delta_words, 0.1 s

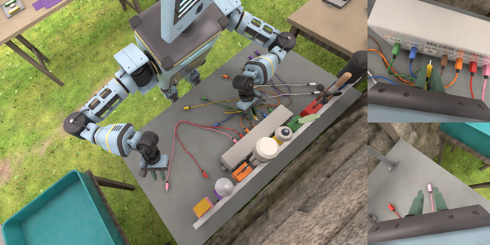R -242 834 112, 0 87 -49, -100 0 1, 26. L 221 915 421, 32 87 -39, -78 0 -63, 13. Base. Camera 972, -14 90 40, 99 16 0

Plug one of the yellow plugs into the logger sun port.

R down 1 L down 6 near 1 tipaway 0 close 13 B500500500
